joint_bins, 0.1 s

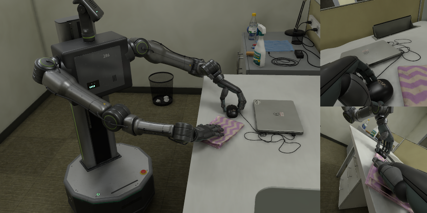R joints 68 -14 33 55 -81 -75, 673 236 712, -8 27 -96, -21 94 28, 33, tips 66 123 89, 31 167 119, 6 181 123, -19 169 120, -43 138 111. L joints 11 60 122 35 -84 78, 593 506 777, 30 -24 -92, -73 -68 -6, 53, tips 18 -19 148, 25 -89 149, 5 -91 149, -15 -89 145, -33 -88 130. Torso joints 530. Camera 1621 -595 1639, -74 47 -49, 57 82 -6

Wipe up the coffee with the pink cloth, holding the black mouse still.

122 130 140 125 125 135 70 128 128 128 128 128 128 128 128 128 128 128 128 128 128 128 128 128 128 128 128 128 87 128 128 128 128 128 128 128 128 128 128 128 128 128 128 128 128
